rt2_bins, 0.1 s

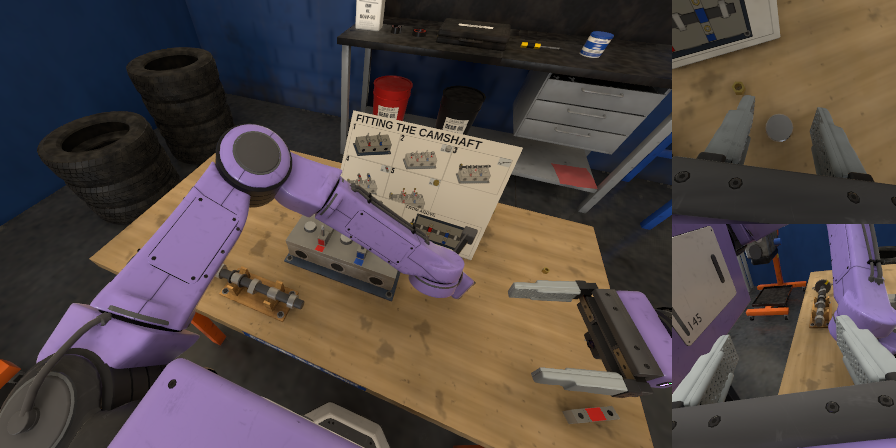R 319 -160 279, -23 96 -17, 97 23 1, 94. L 514 -118 60, 54 -35 -77, -55 -84 0, 54. Base. Head 22 50. Camera 122 27 618, 60 24 -76, 37 -93 0

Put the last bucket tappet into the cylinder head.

0 128 128 128 128 128 128 0 128 128 128 128 128 128 108 128 128 128 128 128
